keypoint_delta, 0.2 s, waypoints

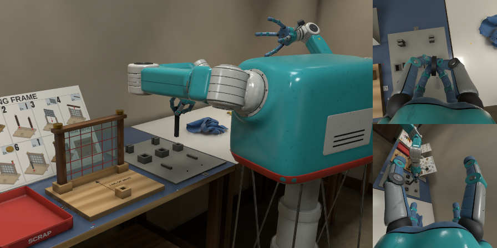R 337 149 1691, -89 7 -46, -46 -7 88, 126, tips 0 -73 123, 72 0 123, 0 72 123, -72 0 123. L -18 424 1542, -39 79 47, 18 -43 88, 6, tips 0 8 122, 12 0 122, 0 -12 123, -9 0 122. Base. Camera 599, 1 30 95, 100 -4 0

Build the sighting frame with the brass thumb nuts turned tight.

R500500499500500501500500501 L473481451528504511523498524t500470473i460500459m500542455r538500459
